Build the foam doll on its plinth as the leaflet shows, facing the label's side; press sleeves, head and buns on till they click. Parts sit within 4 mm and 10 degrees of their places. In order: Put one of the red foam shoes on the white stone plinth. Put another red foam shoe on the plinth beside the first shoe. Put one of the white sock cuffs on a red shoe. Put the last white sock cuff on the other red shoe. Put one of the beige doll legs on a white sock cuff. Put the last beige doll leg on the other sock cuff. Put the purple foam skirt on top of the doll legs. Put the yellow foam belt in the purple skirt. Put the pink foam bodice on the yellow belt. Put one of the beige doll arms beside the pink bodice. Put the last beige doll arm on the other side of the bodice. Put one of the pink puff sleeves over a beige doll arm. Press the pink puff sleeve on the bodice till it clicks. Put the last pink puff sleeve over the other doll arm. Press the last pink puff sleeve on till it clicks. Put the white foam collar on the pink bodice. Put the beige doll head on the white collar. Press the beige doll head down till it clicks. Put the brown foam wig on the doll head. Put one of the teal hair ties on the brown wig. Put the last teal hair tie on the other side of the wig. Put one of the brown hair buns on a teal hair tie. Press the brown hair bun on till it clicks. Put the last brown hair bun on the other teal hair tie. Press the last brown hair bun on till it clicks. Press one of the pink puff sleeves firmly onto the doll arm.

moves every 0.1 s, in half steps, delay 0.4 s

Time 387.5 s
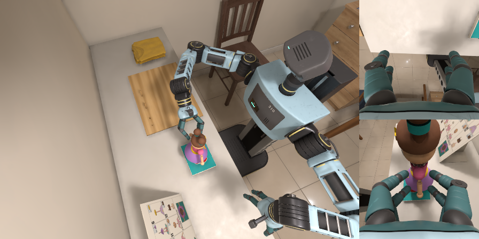C563 R514684322526563427406501466038t519473631i519527631m481527631r481474631e519667434 L574684246500600500460500592112t519566631i519434631m481434631r481566631e644660238

Rt500505500i500494500m500495500r500505500
Rt500502499i500495498m500496498r500504498
Rt500505497i500490496m500493497r500508497
Rt500507497i500487495m500490496r500510496
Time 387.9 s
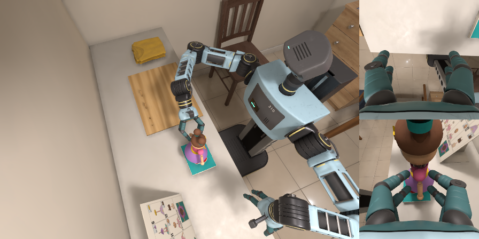C563 R514684322526563427406500467025t519480631i519521631m481521631r481479631e519667434 L574684246500600500460500592112t519566631i519434631m481434631r481566631e644660238

hold
Rt500508498i500487496m500493498r500506498
Rm500494498
hold
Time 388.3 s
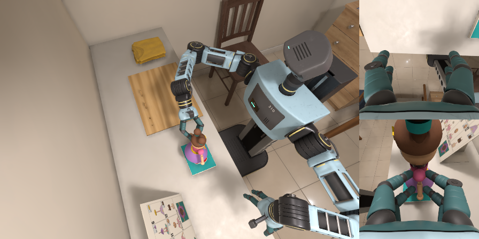C563 R514684322526563427406500467020t519482630i519519631m481513629r481487629e519667434 L574684246500600500460500592112t519566631i519434631m481434631r481566631e644660238

Rt500508497m500495498
hold
R500500502500498500500
R498500502498496500500
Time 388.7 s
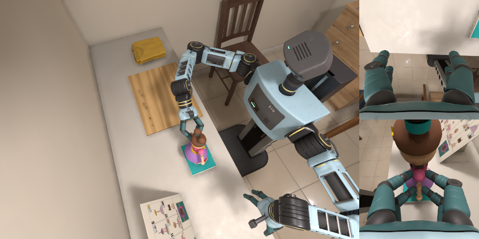C563 R514684322526563427406500467020t519483631i519518631m481512629r481488629e519667434 L574684246500600500460500592112t519566631i519434631m481434631r481566631e644660238

R498500500498494500500
R498500500500492500500
hold
R500498502500496500500
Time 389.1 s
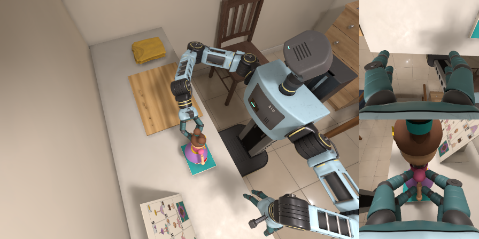C563 R514684322527563427406500466020t519483630i519519631m481512629r481489629e519667434 L574684246500600500460500592112t519566631i519434631m481434631r481566631e644660238

hold
hold
hold
Rt500506498i500489496m500497499r500503499
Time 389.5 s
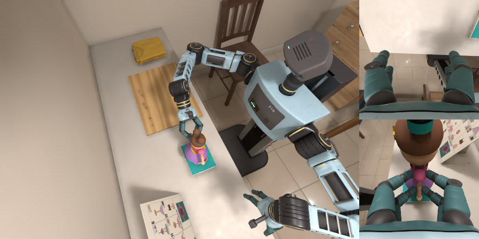C563 R514684321529563428407500463020t519483630i519519631m481512629r481489629e518668432 L574684246500600500460500592112t519566631i519434631m481434631r481566631e644660238

Rt500502500i500496499m500499500r500501500
Rt500499500i500501500m500501500r500499500
Rt500497500i500503500m500503500r500497500
Rt500495500i500505500m500505500r500495500
Rt500492500i500507500m500511501r500489501
Rt500494501i500505500m500510502r500489502
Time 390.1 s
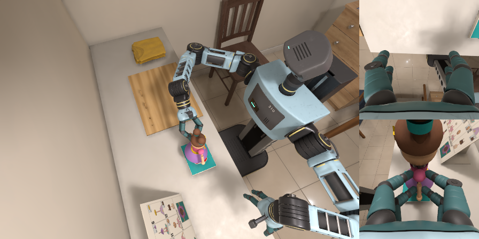C563 R514684321529563428407500462021t519482631i519519631m481512629r481488629e518668433 L574684246500600500460500592112t519566631i519434631m481434631r481566631e644660238

Rm500508502
R500498504m500505501r500495501
R496486514
R489470530
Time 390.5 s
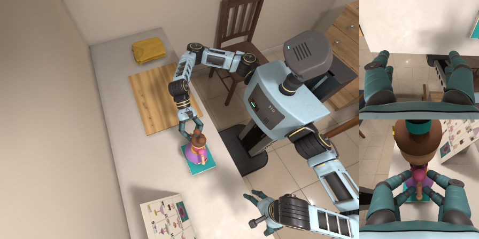C563 R514684321529563428407500462035t519475631i519525631m481521630r481480630e518668433 L574684246500600500460500592112t519566631i519434631m481434631r481566631e644660238

R483444552
R482424570
R502406578
R528398579500500500500t500498500i500502500m500503501r500497501e523466549
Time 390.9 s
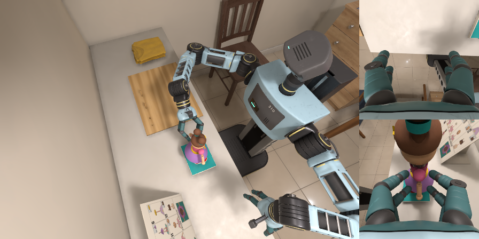C563 R513682323529563428407500462037t519474631i519526631m481525631r481475631e519668433 L574684246500600500460500592112t519566631i519434631m481434631r481566631e644660238

R556404568500510500500e529460553
R573416552500520500500t500495500i500505500m500506500r500494500
R571440534502534500500
R559462520502542500500t500496500i500505500m500505500r500495500
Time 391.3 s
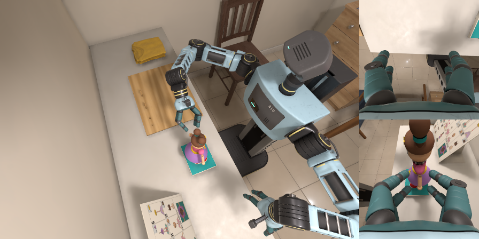C563 R511671332529563428407500463037t519474631i519526631m481526631r481475631e521664440 L574684246500600500460500592112t519566631i519434631m481434631r481566631e644660238

R550478509500546500500t500496500i500505500m500505500r500495500
R544484503500548500500t500495500i500505500m500505500r500495500
R542486503498548500500t500494500i500506500m500505500r500494500
R542488501498548500500t500495500i500505500m500505500r500495500
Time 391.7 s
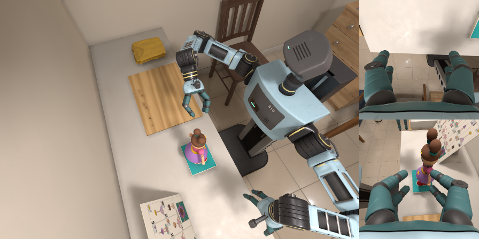C563 R521659340520563425403500475045t519469631i519530631m481531631r481470631e526658449 L574684246500600500460500592112t519566631i519434631m481434631r481566631e644660238

R542488503498548500500t500495500i500506500m500506500r500494500
R540488503500550498500t500495500i500506500m500506500r500494500
R540488503500550498500t500494500i500506500m500506500r500494500
R540488501500550500500t500495500i500506500m500506500r500494500
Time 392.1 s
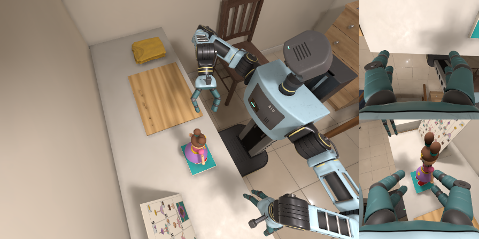C563 R528656341499563423400499501056t519464631i519536631m481536631r481464631e530654452 L574684246500600500460500592112t519566631i519434631m481434631r481566631e643660238

R540488501500548500500t500495500i500506500m500506500r500494500e505440470
R538490501500544500500t500495500i500505500m500505500r500495500e507438466
R530492503498536500500
R522494503498528500500
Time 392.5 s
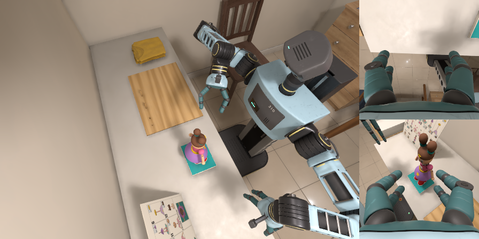C563 R533655341478563426404500528069t519457632i519542631m481542631r481458631e531648450 L574684246500600500460500592112t519566631i519434631m481434631r481566631e643660238

R514496502
hold
R504498502
hold
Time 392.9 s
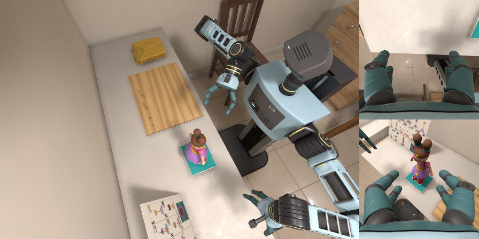C563 R538653341462563433413500550079t519452632i519547631m481547631r481453631e532639445 L574684246500600500460500592112t519566631i519434631m481434631r481566631e643660238

hold
hold
hold
hold
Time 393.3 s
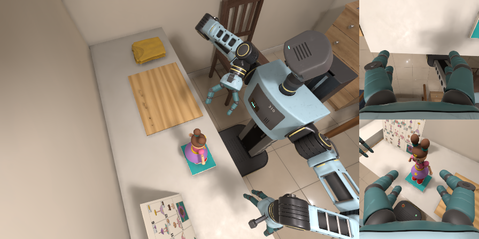C563 R539653341458563434416500554080t519452632i519548631m481547631r481453631e532638444 L574684246500600500460500592112t519566631i519434631m481434631r481566631e643660238

hold
hold
hold
hold
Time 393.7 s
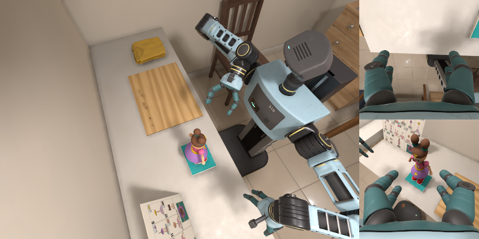C563 R539653341458563434416500554080t519452632i519548631m481547631r481453631e532638444 L574684246500600500460500592112t519566631i519434631m481434631r481566631e644660238

hold
hold
hold
hold
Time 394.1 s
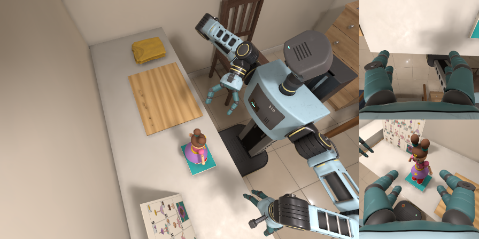C563 R539653341458563434416500554080t519452632i519548631m481547631r481453631e532638444 L574684246500600500460500592112t519566631i519434631m481434631r481566631e644660238

done
